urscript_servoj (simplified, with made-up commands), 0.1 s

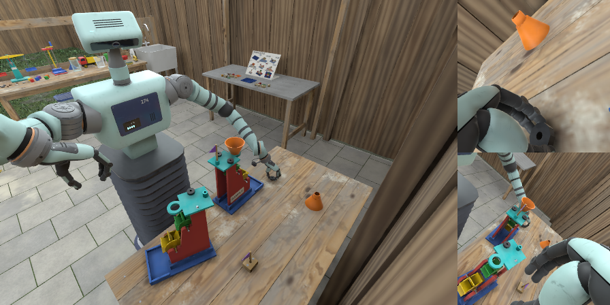R joints 80 76 -42 86 -94 121 95, 437 -280 561, -9 -3 -100, 9 100 -3, 34, tips 13 16 104, 20 63 105, 6 62 105. L joints 11 55 -34 72 35 -35 63, 426 502 18, 0 0 -100, -92 -38 0, 22, tips 13 -21 105, 21 -55 105, 5 -56 105. Torso joints 316. Base. Camera 886 -314 867, -57 58 -59, 73 69 -3
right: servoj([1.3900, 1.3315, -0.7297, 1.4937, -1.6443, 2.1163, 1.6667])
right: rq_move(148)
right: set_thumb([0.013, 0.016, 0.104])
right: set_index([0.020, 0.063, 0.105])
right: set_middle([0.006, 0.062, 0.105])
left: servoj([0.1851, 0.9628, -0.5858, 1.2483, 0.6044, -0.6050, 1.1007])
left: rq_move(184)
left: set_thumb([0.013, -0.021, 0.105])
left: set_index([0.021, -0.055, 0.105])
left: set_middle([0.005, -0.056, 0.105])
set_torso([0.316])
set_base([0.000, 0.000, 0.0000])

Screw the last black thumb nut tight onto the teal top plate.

left: servoj([0.1699, 0.9992, -0.5699, 1.3108, 0.6313, -0.6461, 1.1177])
left: rq_move(231)
left: set_thumb([0.014, -0.032, 0.102])
left: set_index([0.020, -0.048, 0.103])
left: set_middle([0.005, -0.052, 0.104])
set_base([0.000, 0.000, 0.0001])
